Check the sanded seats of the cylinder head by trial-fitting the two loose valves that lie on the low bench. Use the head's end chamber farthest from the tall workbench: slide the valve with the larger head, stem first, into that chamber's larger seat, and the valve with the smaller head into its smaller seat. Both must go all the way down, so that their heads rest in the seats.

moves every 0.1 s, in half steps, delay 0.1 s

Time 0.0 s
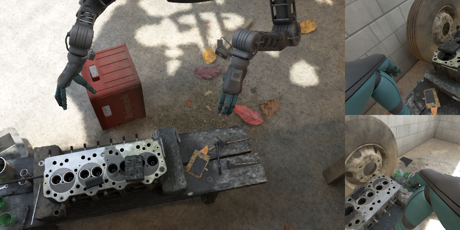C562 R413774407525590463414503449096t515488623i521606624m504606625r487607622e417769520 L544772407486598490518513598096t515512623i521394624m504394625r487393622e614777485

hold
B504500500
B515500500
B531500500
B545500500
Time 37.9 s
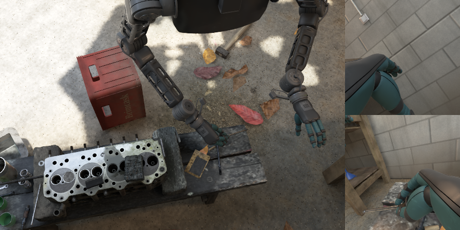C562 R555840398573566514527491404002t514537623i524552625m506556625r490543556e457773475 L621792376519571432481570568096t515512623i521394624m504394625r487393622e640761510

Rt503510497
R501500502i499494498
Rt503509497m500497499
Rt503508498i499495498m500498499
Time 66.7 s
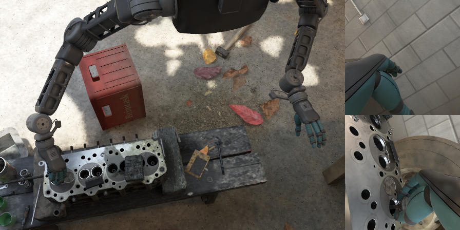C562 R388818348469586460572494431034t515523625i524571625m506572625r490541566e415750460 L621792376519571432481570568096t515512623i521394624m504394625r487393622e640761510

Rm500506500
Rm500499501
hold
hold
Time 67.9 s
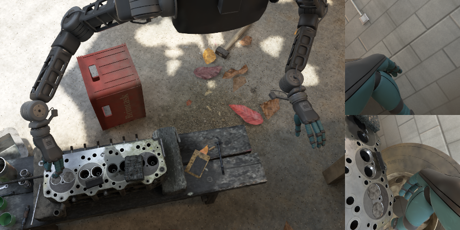C562 R389799355470584455572489432051t515514624i524579625m507580625r490541566e415745473 L621792376519571432481571568096t515512623i521394624m504394625r487393622e640761510

R514452604480500497500
R512460603481500495500
R511464594481500495500
R509468580483500496500
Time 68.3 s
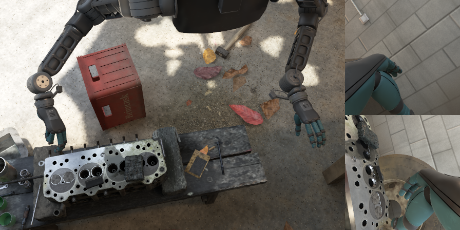C562 R392789375472578444571478434051t515514624i524579625m507580625r490541566e428747493 L621792376519571432481570568096t515512623i521394624m504394625r487393622e640761510

R508476565486500497500e568526542
R506484545491500499500e554526522
R503492520
hold
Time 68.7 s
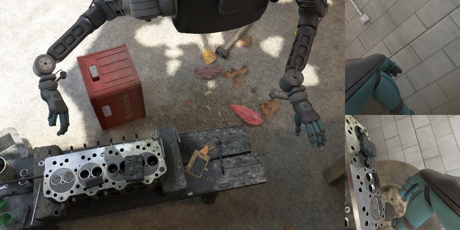C562 R393786385473575439571473435051t515514624i524579625m507580625r490541566e439751499 L621792376519571432481570568096t515512623i521394624m504394625r487393622e640761510

hold
hold
hold
hold
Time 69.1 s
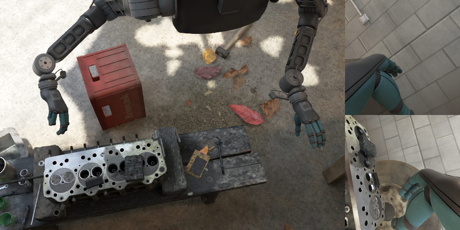C562 R393786385473575439571473435051t515514624i524579625m507580625r490541566e438751499 L621792376519571432481570568096t515512623i521394624m504394625r487393622e640761510

hold
hold
hold
hold
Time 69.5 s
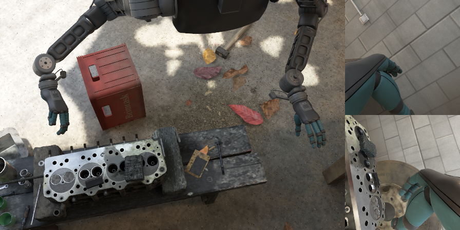C562 R393786384473575439571473435051t515514624i524579625m507580625r490541566e438751499 L621792376519571432481570568096t515512623i521394624m504394625r487393622e640761510

hold
hold
hold
hold
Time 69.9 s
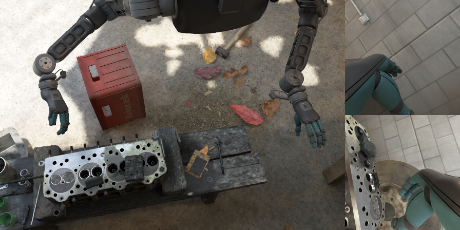C562 R393786384473575439571473435051t515514624i524579625m507580625r490541566e438751499 L621792376519571432481570568096t515512623i521394624m504394625r487393622e640761510

hold
hold
hold
hold
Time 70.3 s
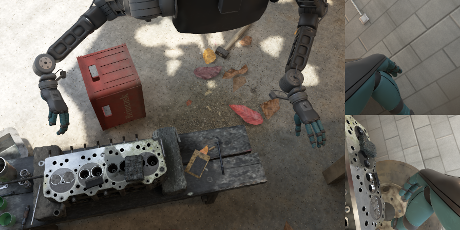C562 R393786384473575439571473435051t515514624i524579625m507580625r490541566e438751499 L621792376519571432481570568096t515512623i521394624m504394625r487393622e640761510

done
